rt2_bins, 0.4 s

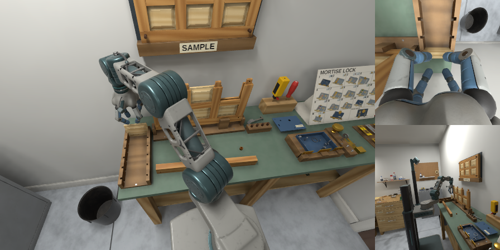R 587 328 100, 0 0 -100, 71 70 -1, 43, tips 0 -31 157, 30 0 157, 0 31 158, -31 0 158. Base. Head -9 49. Camera 18 152 655, 65 -10 -75, -15 -99 0

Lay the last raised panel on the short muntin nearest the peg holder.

0 128 128 116 128 128 128 187 128 128 128 128 128 128 128 128 128 128 128 128 128 128 128 128 128
